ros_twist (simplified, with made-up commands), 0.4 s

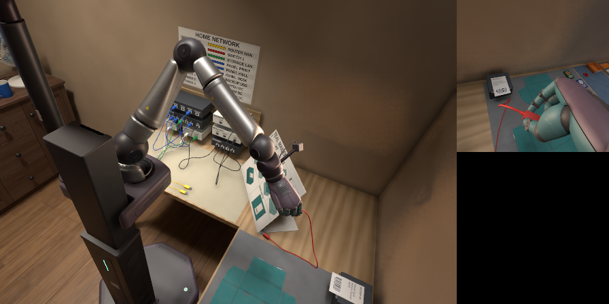R 165 -551 347, 28 -25 -93, -67 -74 0, 3, tips 15 35 124, 16 60 125, 7 45 63, -10 43 56, -22 41 51. Base. Camera -408 -537 997, 71 29 -64, 44 -89 9

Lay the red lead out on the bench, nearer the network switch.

twist: {linear: {x: -0.008, y: 0.110, z: 0.208}, angular: {x: -0.01, y: 0.00, z: -0.05}}
gripper: {position: 0.000}
thumb: {thumb_x: 0.000, thumb_y: 0.000, thumb_z: 0.000}
index: {index_x: 0.000, index_y: 0.000, index_z: 0.000}
middle: {middle_x: 0.000, middle_y: 0.000, middle_z: 0.000}
ring: {ring_x: 0.000, ring_y: 0.000, ring_z: 0.000}
little: {little_x: 0.000, little_y: 0.000, little_z: 0.000}
cmd_vel: {linear: {x: 0.000, y: 0.000}, angular: {z: 0.000}}
